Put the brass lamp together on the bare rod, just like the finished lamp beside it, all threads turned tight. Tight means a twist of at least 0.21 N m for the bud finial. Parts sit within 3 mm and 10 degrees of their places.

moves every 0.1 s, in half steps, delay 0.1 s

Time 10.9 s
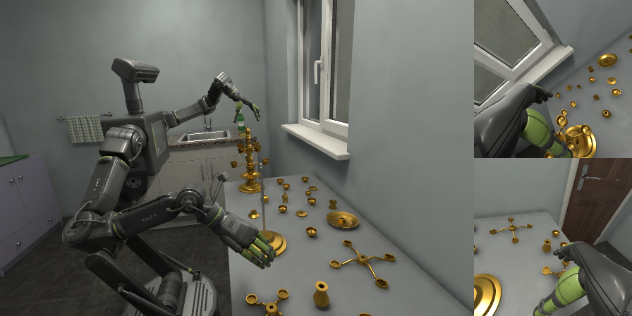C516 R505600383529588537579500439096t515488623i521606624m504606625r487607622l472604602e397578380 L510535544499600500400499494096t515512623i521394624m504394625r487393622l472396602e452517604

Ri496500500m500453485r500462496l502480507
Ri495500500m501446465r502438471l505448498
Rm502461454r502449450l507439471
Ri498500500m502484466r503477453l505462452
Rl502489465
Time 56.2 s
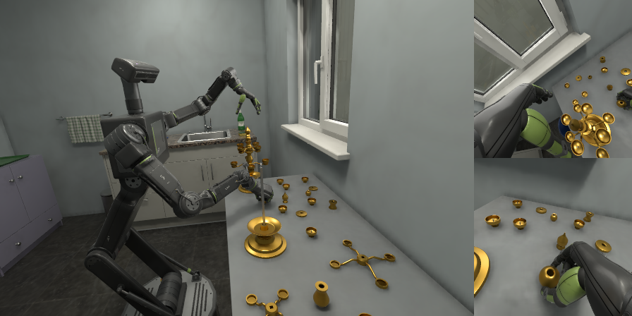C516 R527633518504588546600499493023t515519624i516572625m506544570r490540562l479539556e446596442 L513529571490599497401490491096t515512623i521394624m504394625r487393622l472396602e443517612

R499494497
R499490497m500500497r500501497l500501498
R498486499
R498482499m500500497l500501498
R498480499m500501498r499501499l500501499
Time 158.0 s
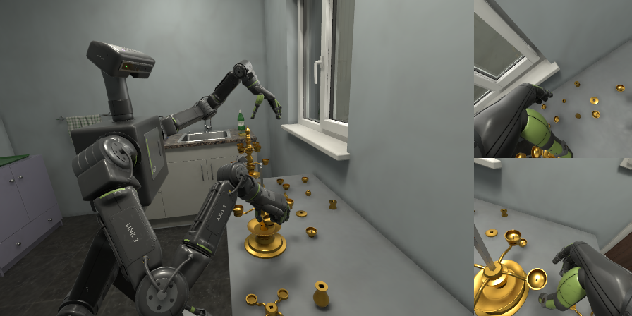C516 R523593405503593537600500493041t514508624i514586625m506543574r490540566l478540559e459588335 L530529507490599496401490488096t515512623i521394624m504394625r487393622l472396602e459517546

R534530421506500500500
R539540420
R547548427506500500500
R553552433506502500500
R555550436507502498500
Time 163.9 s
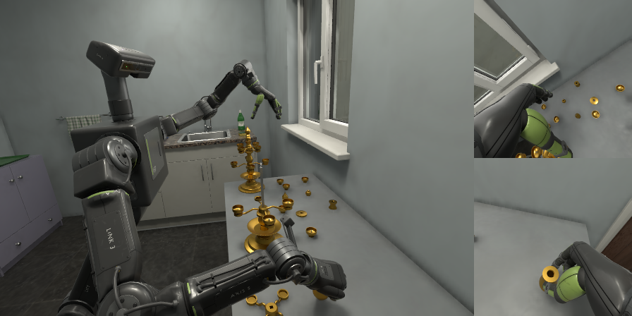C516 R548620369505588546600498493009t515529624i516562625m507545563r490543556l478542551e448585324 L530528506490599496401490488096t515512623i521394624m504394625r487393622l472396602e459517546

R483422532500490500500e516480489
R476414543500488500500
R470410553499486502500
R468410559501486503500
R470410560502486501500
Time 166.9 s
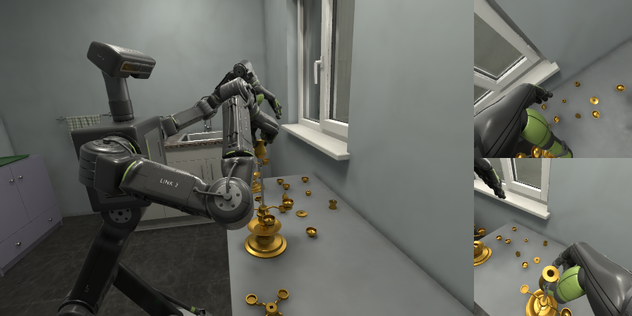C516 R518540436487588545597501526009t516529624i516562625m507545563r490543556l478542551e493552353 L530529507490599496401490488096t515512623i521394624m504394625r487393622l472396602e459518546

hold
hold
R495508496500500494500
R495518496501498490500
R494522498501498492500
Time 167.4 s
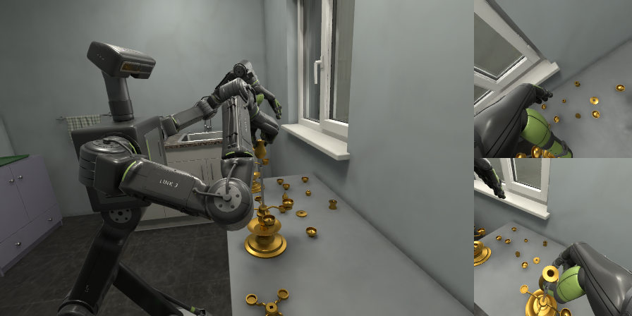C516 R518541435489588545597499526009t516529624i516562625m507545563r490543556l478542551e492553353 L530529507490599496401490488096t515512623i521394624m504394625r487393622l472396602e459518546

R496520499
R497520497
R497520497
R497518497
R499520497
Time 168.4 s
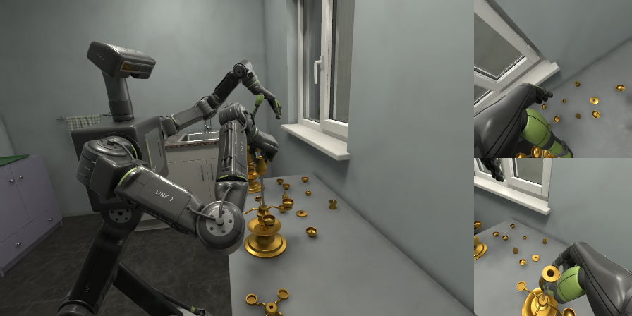C516 R518556435492589545596495527009t516529624i516562625m507545563r490543556l478542551e487563348 L530529507490599496401490488096t515512623i521394624m504394625r487393622l472396602e459518546

R497564497
R497566497
R498564499
R498560499
R497550497
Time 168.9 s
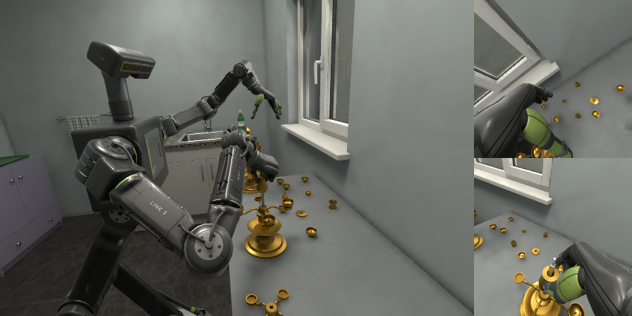C516 R518574435492589545596495527009t517529624i516562625m507545563r490543556l478542551e479574344 L530528507490599496401490488096t515512623i521394624m504394625r487393622l472396602e459518546

R497540497
R499532497
R498524499t500515496
R498516499
hold
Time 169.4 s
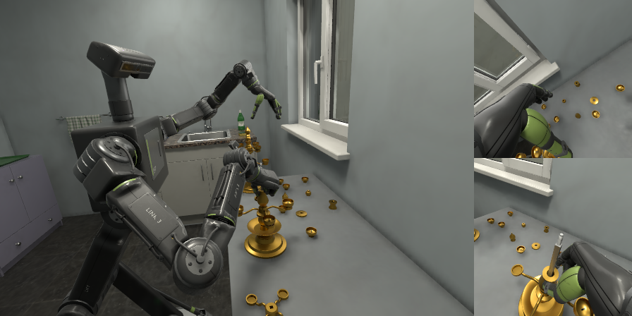C516 R518585435492589545596495527009t516529624i516562625m507545563r490543556l478542551e474579342 L530528507490599496401490488096t515512623i521394624m504394625r487393622l472396602e459518546

R499498497
hold
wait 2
Li499500500m500507500r500502500
Li497500500m500533494r500520501l501508504
Li495500500m501555473r501551487l503537506
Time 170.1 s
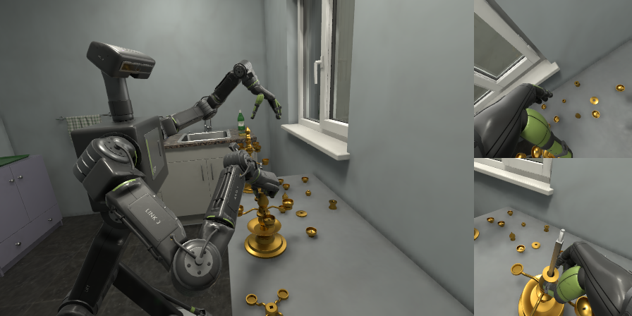C516 R518586435492589545596495527009t516529624i516562625m507545563r490543556l478542551e474579342 L530529507490599496401490488096t515512623i521394624m504396625r487394622l472396602e459518545

Lm502549457r502561457l507560486
Li497500500m502525462r502539448l506551460
Lm501507480r502513465l507523456
Lm500502493r501501486l501503473
Rt502516496 Lm500500495r500500495l500500492
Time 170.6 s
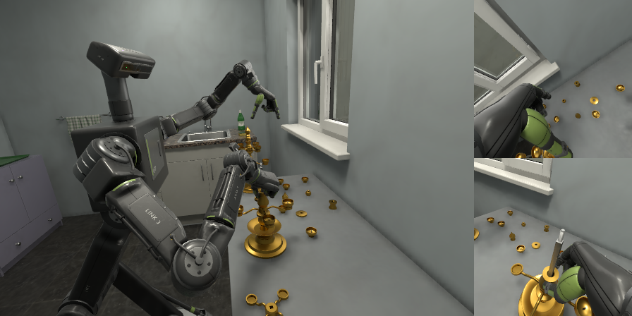C516 R518586435492589545596495527009t516529624i516562625m507545563r490543556l478542551e474579342 L530528507490599496401490488072t515512623i515395624m506456579r490460571l480461571e459518545

Ll500500498
R496500499t501512497i501489497 L499500497t500495501i500509501l500500498
Rt500504499i500496499 L503512497496500499500t500488501i500516501
R499498497t499499500i500501500 L508530494492502498500t500485501i500514501
R502492488t499496500i500503500 L516550495490502497500t500489500i500506500
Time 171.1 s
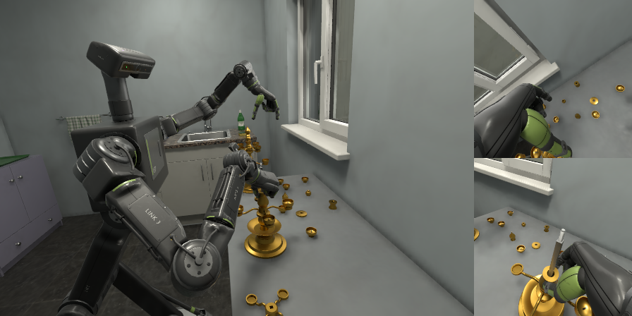C516 R518586435492589545596495527009t516529624i515562626m507545563r490543556l478542551e474580342 L531530506491599495401490488061t515506624i515405625m506456575r490460566l479461560e459518546

R506482477499500502500t500495500i500505500 L523566493490502497500t500495501i500506501r500500499l500500499
R510470461501500504500t500486499i500516499m500499505r500498504l500498503 L530582487490502497500t500488501i501514500m500500497r500500497l500500498
R513464447501500504500t500489500i500513500m500499506r500499504l500499503 L533592483489502494500t500499500i500499500m500501500r500499500l500500499
R517462430500500506500t500494500i500508500m500500506r500498507l501498506 L535598484489502494500m500500501r500500501e498546506
R520464414499500510500i500501500m500500506l501499504 L534598486489502496500l500500501
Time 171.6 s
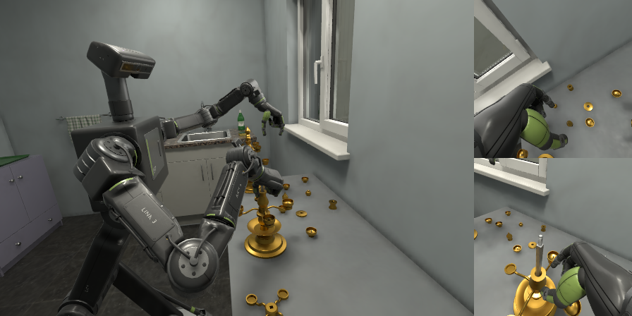C516 R520581428490589545596497527029t515516624i515577625m507544567r490541559l478541553e473576337 L538549504493599486401492491038t515490625i516419626m506456573r490460565l479461559e459530548

R521476402498498514500t500501500m500500505r500500503l500500503 L534598486489502496500
R521490397496498518500r500500502l500500502 L535600484489502494500
R522496394496500518500r500500502 L535600484489502494500
R522498394496500520500 L533600483487502496500
R518498394495500522500m500500501r500500501l501500501 L532600485487500496500e510544482
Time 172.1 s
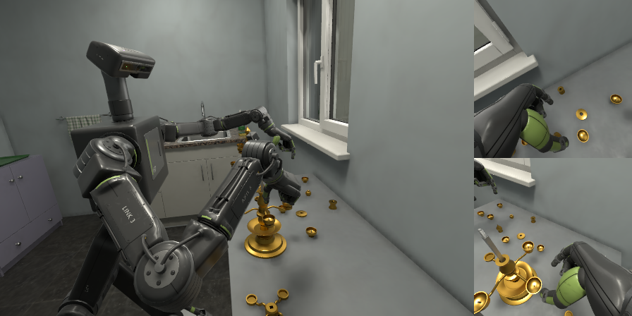C516 R526576402478588543596511527030t515516624i515578625m507544574r490541565l478540558e467566323 L548577500496597477400495494046t515495625i515411626m506456575r490460566l478461560e459543546

R515496397496500520500 L532602487489500496500
R511494409496502518500l500499501 L532600487489500496500
R506494422494502517500 L532602487487500496500
R502494442495500515500 L530600487487500494500
R502496463496500513500 L525598487489500494500
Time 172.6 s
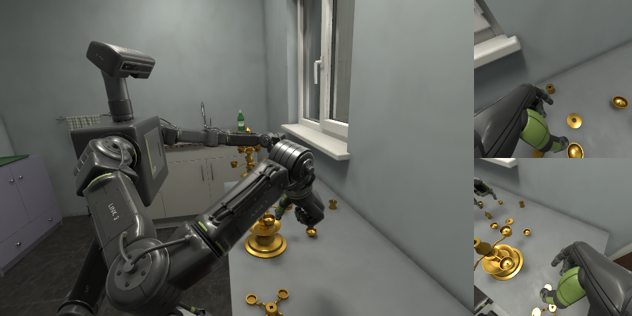C516 R530575376463584540592529525030t515516624i515578625m507544574r490540566l478539560e464559316 L557605495499594465400497495046t515495625i515411626m506456575r490460566l478461560e463556540

R499498483498500508500 L518588485489500496500
L511576485490500497500
L507558485495500496500
L502538488497500497500
L498520493
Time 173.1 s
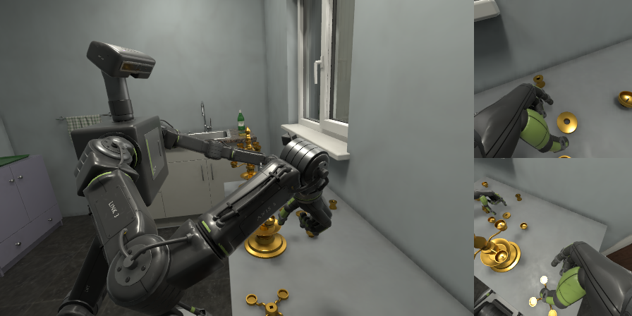C516 R530575370458582539590535525030t515516624i515578625m507544574r490540566l478539560e464558316 L562628491501590457400499496046t515495625i515411626m506456575r490460566l478461560e465568529

hold
hold
hold
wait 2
R498498506
hold
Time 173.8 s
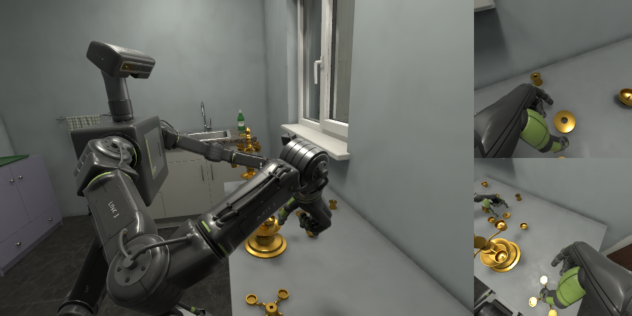C516 R530575370458582539590535525030t515516624i515578625m507544574r490540566l478539560e465558316 L563631490502590456400500496046t515495625i515411626m506456575r490460566l478461560e465570528

hold
hold
L499508491t500496500i500504500
L499520483499498502500
L498526480t500496500i500504500e511506478
L498526487t500497500i500505500
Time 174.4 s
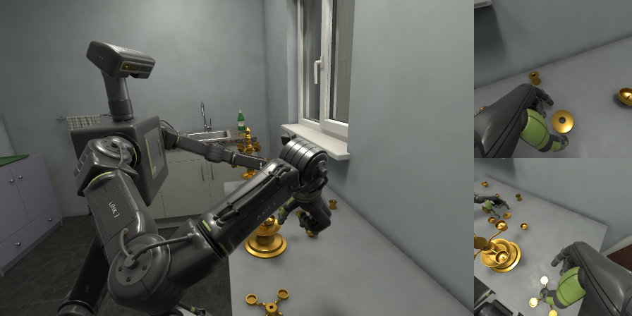C516 R530575371458582539590535525030t515516624i515578625m507544574r490540566l478539560e465558316 L563633488501590456400499496042t515492625i515415626m506456575r490460566l478461560e466571526

L498518493t500497500
L496512499t500497500i500505500
L497502501t500497500i500505500
Lt500497500i500505500
Lt499496500i500505500
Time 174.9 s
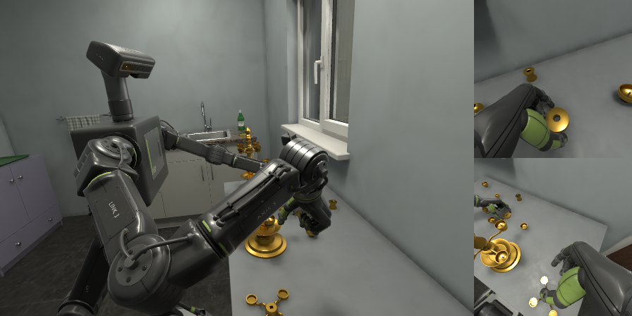C516 R530575371458582539590535525030t515516624i515578625m507544574r490540566l478539560e465558316 L563637486501590456400499495035t516489625i515421626m506456575r490460566l478461560e467572523

Lt499496500i500505500
Lt499496500i500506500
Lt500496500i500501500
Lt499500500
Lt499495499i500507499m500500499
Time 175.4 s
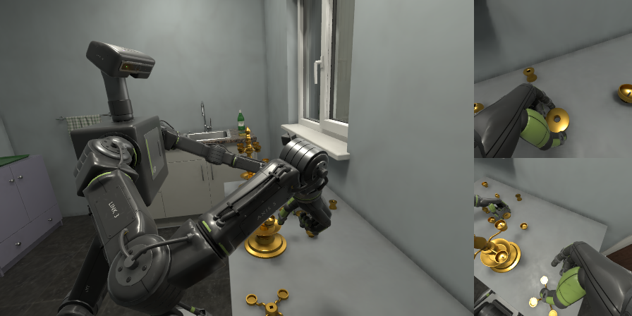C516 R530575371458582539590535525030t515516624i515578625m507544574r490540566l478539560e465558316 L563637486501590456400499495030t516486625i515425626m506456575r490460566l478461560e467572523

Lt500489499i501513498m500500497r500500497l501500498
Lt500485498i501516497
Lm500500497r500500497l501499497
Lt501483497i502516496m500500497r500500497
Lm500500497r500500497l501500498
Lm500500497r500500497l500500498
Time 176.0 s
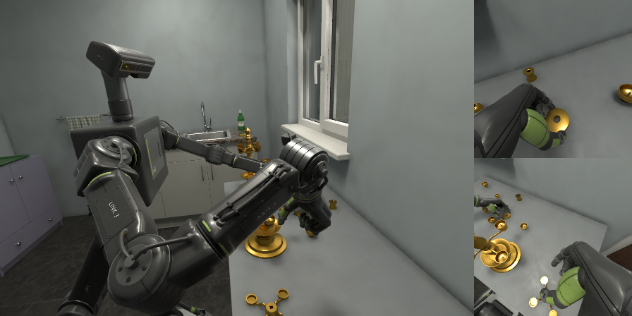C516 R530575371458582539590535525030t515516624i515578625m507544574r490540566l478539560e465558316 L563637486501590456400499495027t515484624i515428626m506456570r490460562l479460556e467572523

hold
L497496501t500484498m500500497r500499497l500500498
L497492501
L497488501m500500497r500499498l500499498
L497484501t502486498i501513497m500500497l500499498
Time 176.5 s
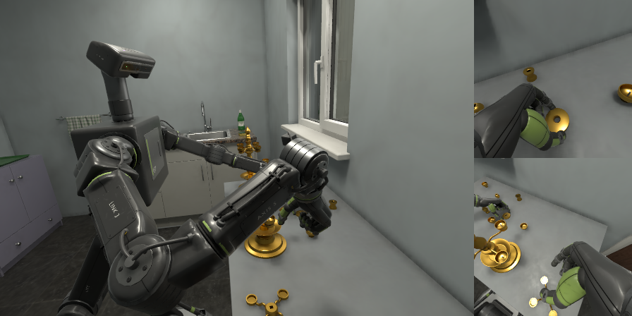C516 R530575371458582539590535525030t515516624i515578625m507544574r490540566l478539560e465558316 L563637486501590456400499495027t514484624i516428625m506456565r490460558l479460553e467572523

L497480501t502490499i500508499m500499498r500499499
L496478501t502492499i500507499r499498499l500499499
L496470499t502491499i501508499m500500501l500499500
L493458496t501490499i501510498
L487444489t501488499i501512498m501500500
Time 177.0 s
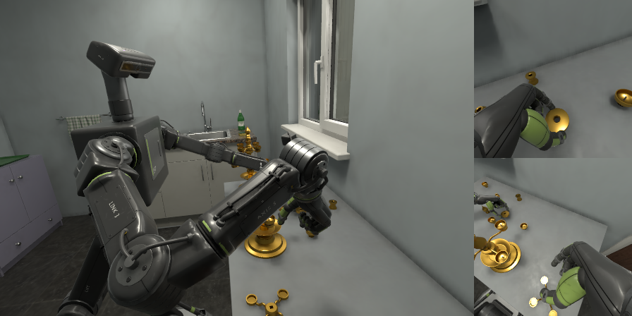C516 R530575371458582539590535525030t515516624i515578625m507544574r490540566l478539560e465558316 L563631486501590456400499495028t515484625i515427626m506455564r490458556l478459551e467570526

L479432481t501487498i502513497m500499499
L470422469t501485498i502515497l500500499
L462414460t501484497i502516496e494466532
L457412457r500499499
L456412454
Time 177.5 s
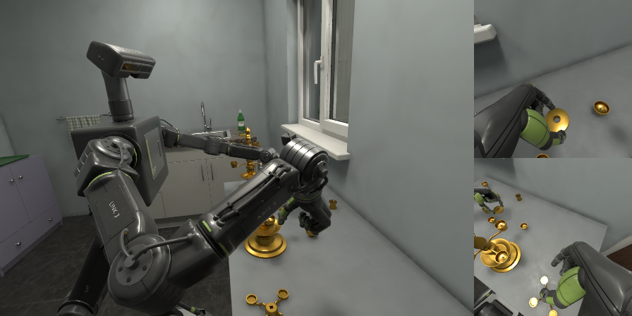C516 R530575371458582539590535525030t515516624i515578625m507544574r490540566l478539560e465558316 L555610477502590457400500495028t515484624i515428625m506455563r490457556l478458551e463561536

L456410454i502515497
L460410455
L461408458
L462406460e511462504
L464404463
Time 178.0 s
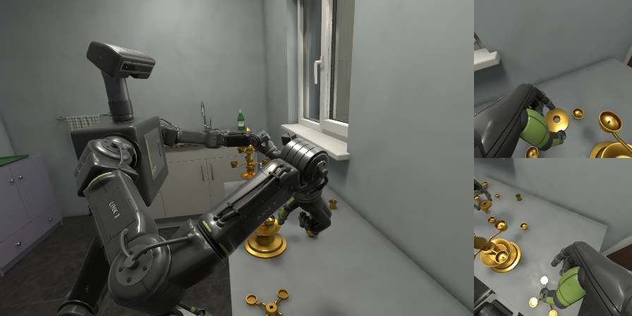C516 R530575371458582539590535525030t515516624i515578625m507544574r490540566l478539560e465558316 L546588466502590456400500495028t515484624i515428625m506455563r490457556l478458551e464556539

L464406463
L460406462
L457408459498500499500
L452414455
L446422453
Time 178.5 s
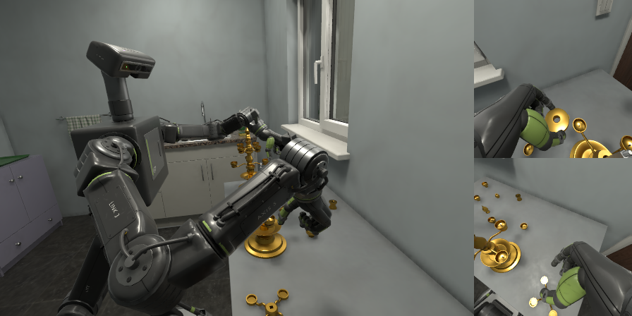C516 R530575371458582539590535525030t515516624i515578625m507544574r490540566l478539560e465558316 L535564455503590456400500494028t515484624i515428625m506455563r490457556l478458551e469545537

L441434449e525460475
Re503494499 L439444449e523462474
L444460452e521470473
L452476459
L466498474
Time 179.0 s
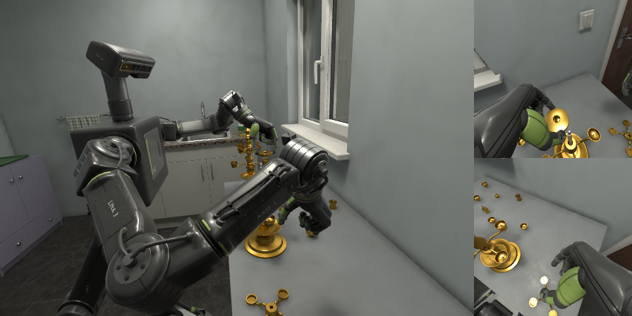C516 R530575371458582539590535525030t515516624i515578625m507544574r490540566l478539560e465557316 L521549441503590456400500494028t515484624i515428625m506455563r490457556l478458551e475536531

L479510487
L489508496
L496500501498502499500
hold
hold
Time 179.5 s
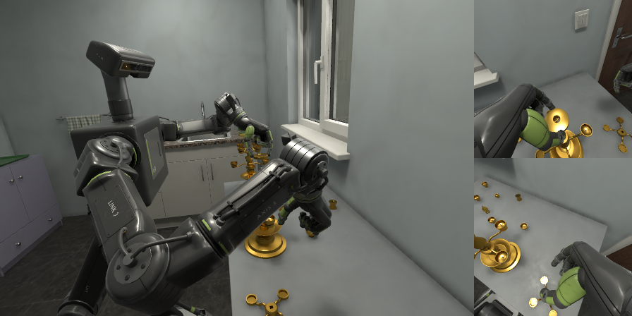C516 R530575371458582539590535525030t515516624i515578625m507544574r490540566l478539560e465557316 L517551438502589455400500495028t515484624i515428625m506455563r490457556l478458551e476536529

L497508501501498503500
L498518499503498503500
L498524499
L497522501
L497520503
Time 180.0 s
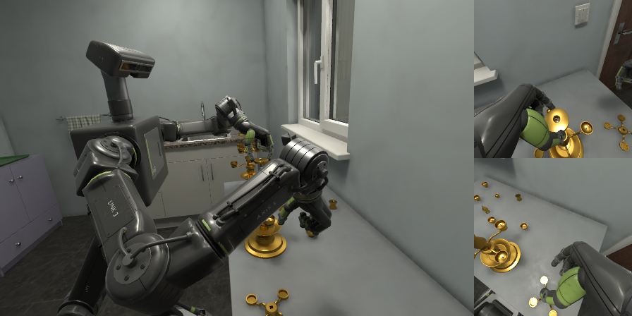C516 R530575371458582539590535525030t515516624i515578625m507544574r490540566l478539560e465557316 L517555438501590457400499494028t515484624i515428625m506455563r490457556l478458551e476538528

L497520503
L497522503
L497522501
L497524501
L499530504
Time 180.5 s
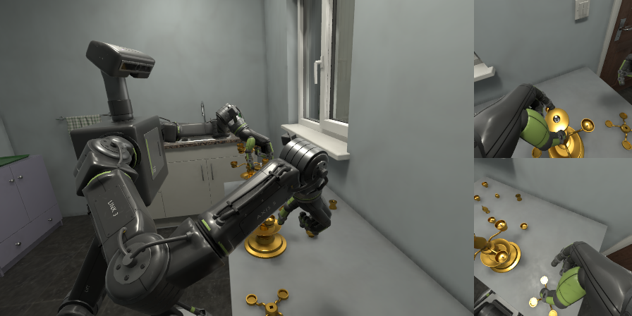C516 R530575371458582539590535525030t515516624i515578625m507544574r490540566l478539560e465557316 L517563438501590457400499494028t515484624i515428625m506455563r490457556l478458551e475543529

L497538503
L497548503
L497550501
L497548501e492522504
L497542503
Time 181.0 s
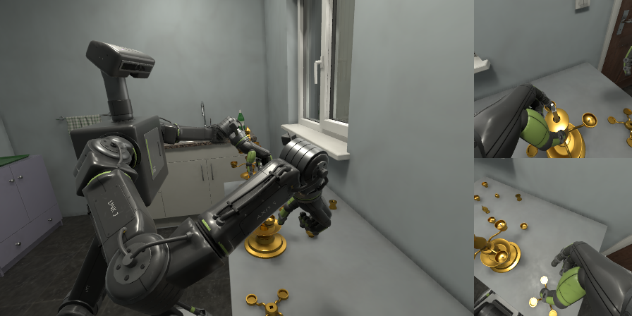C516 R530575371458582539590535525030t515516624i515578625m507544574r490540566l478539560e465557316 L517574438501590457400499494028t515484624i515428625m506455563r490457556l478458551e473549530

L497534503
L497524501
L497516501
L497508501
hold
